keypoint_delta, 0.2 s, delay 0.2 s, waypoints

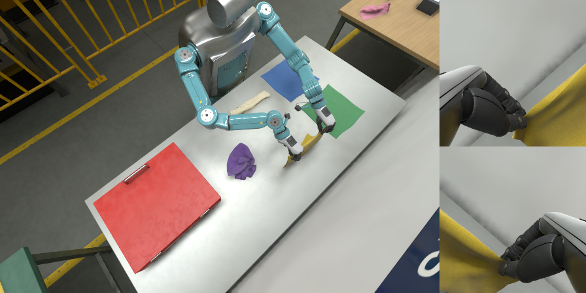R 307 916 326, 18 96 -22, 61 -28 -74, 0, tips 15 38 125, 22 49 125, 7 49 125. L 464 915 455, 18 96 -21, -62 28 74, 0, tips 15 -39 125, 21 -50 125, 5 -47 124. Base. Camera 1039, -4 92 39, 100 4 0

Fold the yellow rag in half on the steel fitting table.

R501500499497500503497501503t504533484i497478489m499491495 L500500499496502506502500499t503468485i497522489m500508495 B500500500
